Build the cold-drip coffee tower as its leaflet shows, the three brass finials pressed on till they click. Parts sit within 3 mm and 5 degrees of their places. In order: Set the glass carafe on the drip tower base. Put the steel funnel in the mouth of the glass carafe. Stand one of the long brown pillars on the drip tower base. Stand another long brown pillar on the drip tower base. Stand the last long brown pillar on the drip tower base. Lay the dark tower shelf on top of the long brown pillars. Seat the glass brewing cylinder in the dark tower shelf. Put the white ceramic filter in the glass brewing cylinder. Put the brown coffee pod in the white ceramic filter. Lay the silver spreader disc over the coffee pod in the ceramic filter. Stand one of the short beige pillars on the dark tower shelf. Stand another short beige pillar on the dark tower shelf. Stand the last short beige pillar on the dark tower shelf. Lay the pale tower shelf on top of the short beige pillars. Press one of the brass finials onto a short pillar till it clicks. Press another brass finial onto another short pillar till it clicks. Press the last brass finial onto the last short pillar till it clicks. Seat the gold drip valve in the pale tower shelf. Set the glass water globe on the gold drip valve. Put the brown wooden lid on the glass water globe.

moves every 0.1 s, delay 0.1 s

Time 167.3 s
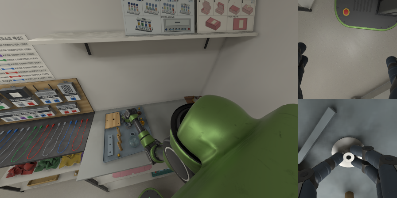C541 R453708390500600500588500452009t500486645i512512647m488513647e513654308 L457719195491599509572513431126t500575645i512426647m488426647e507630146 E453541

Rt500508497
Rm500496498
Rt500506498i500494498
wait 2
R501489499
R501478499
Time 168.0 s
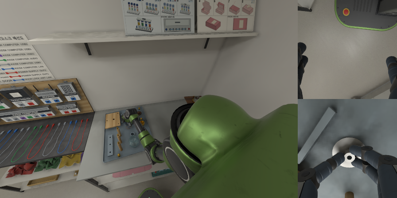C541 R453708390500600500588500452008t500488645i512512647m488513646e513654308 L457718195491599509572513431126t500575645i512426647m488426647e507630146 E453541

R504464500
R509456502500501500500
R521456505500503500500
R533461507500504500500
